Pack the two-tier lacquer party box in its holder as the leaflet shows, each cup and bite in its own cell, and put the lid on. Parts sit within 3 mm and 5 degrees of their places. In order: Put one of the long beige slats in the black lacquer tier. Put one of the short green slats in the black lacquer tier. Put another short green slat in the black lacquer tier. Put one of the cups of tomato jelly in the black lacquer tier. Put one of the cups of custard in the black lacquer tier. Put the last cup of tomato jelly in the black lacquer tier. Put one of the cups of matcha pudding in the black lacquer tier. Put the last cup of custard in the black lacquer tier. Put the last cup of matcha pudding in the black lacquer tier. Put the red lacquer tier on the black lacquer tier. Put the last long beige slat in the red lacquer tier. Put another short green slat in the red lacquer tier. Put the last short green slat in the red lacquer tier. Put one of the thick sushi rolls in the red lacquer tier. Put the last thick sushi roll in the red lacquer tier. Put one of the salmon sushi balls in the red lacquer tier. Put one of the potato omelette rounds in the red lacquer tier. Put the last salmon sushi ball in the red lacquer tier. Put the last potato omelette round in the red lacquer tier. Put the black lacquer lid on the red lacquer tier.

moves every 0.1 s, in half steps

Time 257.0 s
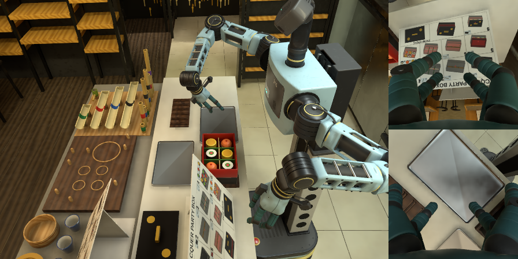C543 R505735550534589530568498427112t518421625i519580624m481534631r481466632e519661598 L537695371466594508477500403034t519525631i519475631m481475631r481525631e626668382

R457494638e557502561
R469508604
R481520567
R492520531
R498512513503498501500
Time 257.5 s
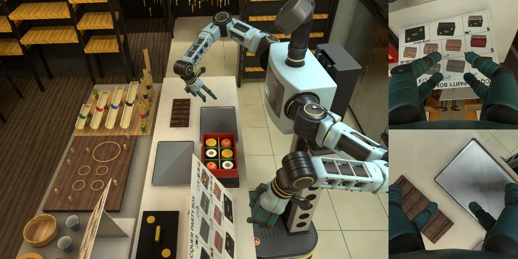C543 R498737570534589531569499427112t518421625i519580624m481534631r481466632e527663607 L537695371467594508477500403034t519525631i519475631m481475631r481525631e626668382

hold
hold
hold
R501498502 L503496501
R501490502e499488498 L503488501e497494499
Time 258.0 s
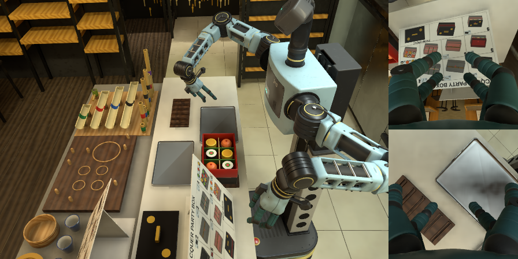C543 R498737570534588532569500428112t518421625i519580624m481534631r481466632e527663607 L537695371467594508477500403034t519525631i519475631m481475631r481525631e626668382

R501478502e499476498 L501476502e497482499
R503462501e500464500 L501462502e496470497
R503448501e500452500 L503450501e497454499
R503438501e501446502 L503438501e496448497
R503436501e500442500 L504436503e497444499
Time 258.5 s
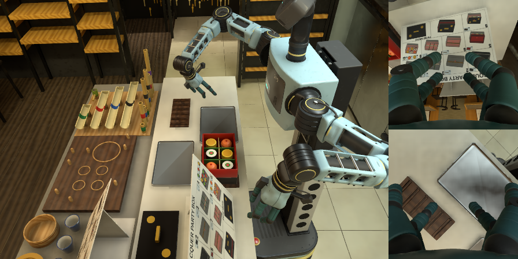C543 R498729570534588532569500428112t518421625i519580624m481534631r481466632e527655607 L537687371467594508477500403034t519525631i519475631m481475631r481525631e626661382

R501438502e500442500 L504436503e497442499
R501442502e499444498 L503440501e499442498
R501446502e499446498 L503446501e500446500
R503450501e499452498 L501450502e499450498
R503456501e499454498 L501456502e499452498
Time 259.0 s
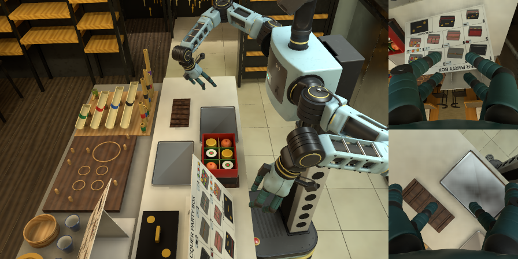C543 R498717570534588532569500428112t518421625i519580624m481534631r481466632e527644607 L537675371467594508477500403034t519525631i519475631m481475631r481525631e626650382

R503456501e497456499 L501454502e499454498
R501452502e497450499 L503450501e500450500
R501444502e500446500 L503442501e500446500
R503448501e500448500 L503448501e500448500
R503448501e500450500 L503448501e500450500
